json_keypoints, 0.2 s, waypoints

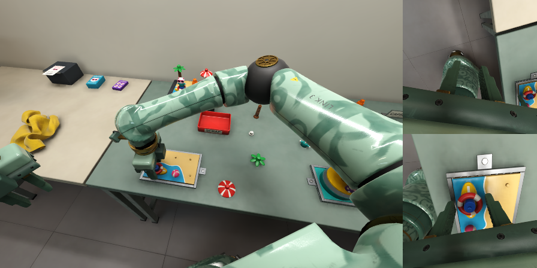R 458 29 35, 0 1 -100, 93 -36 0, 52. L 427 286 132, -1 0 -100, 53 -85 0, 33. Base. Head -20 50. Camera 178 -26 496, 60 -22 -77, -34 -94 0
{"right": {"points": [457.9, 27.3, 154.6, 424.8, 41.5, 34.6, 491.9, 15.8, 34.6]}, "left": {"points": [427.7, 286.2, 251.9, 440.5, 263.1, 131.9, 412.5, 308.3, 132.0]}, "base": [0.0, 0.0, 0.000], "head": [-0.349, 0.874]}

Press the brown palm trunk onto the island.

{"right": {"points": [457.5, 27.8, 164.1, 424.4, 41.9, 44.1, 491.5, 16.3, 44.1]}, "base": [-0.1, 0.1, 0.000]}
